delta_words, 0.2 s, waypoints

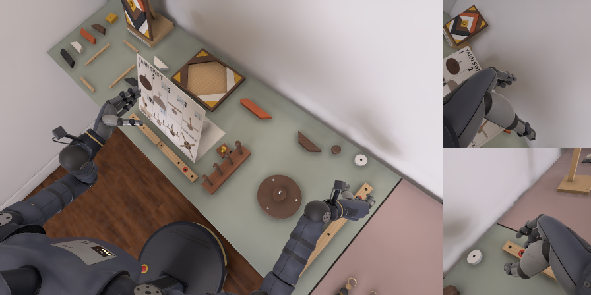R 314 914 164, 35 69 63, 87 0 -49, 35, tips 15 12 124, 16 81 125, 6 44 74, -10 40 66, -22 39 59. L -349 582 372, 96 9 26, 26 -3 -96, 96, tips 15 12 123, 21 -106 124, 4 -106 125, -13 -107 122, -28 -104 102. Base. Camera 1014, -16 92 36, 99 17 0

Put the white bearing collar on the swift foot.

R away 1 tipaway 0 open 1t500500500i500500500m500500499r500500500l500500500 L down 1 away 1 B525500501
